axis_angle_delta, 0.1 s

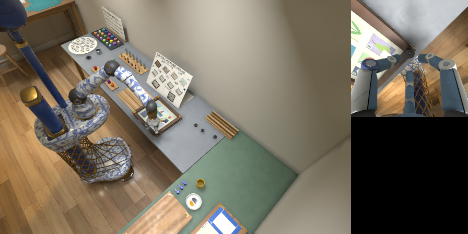R 405 -379 927, 0 0 -100, -95 -31 0, 39, tips 0 -27 146, 24 14 146, -24 14 147. Base. Camera 67 -1133 2186, 33 49 -81, 82 -57 0

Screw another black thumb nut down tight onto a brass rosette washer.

position: 0.0 0.0 0.0; gripper: 3.9; thumb: 0.0 0.1 0.0; index: 0.1 0.0 0.0; middle: -0.1 0.0 0.0
base: 0.1 -0.4 0.0
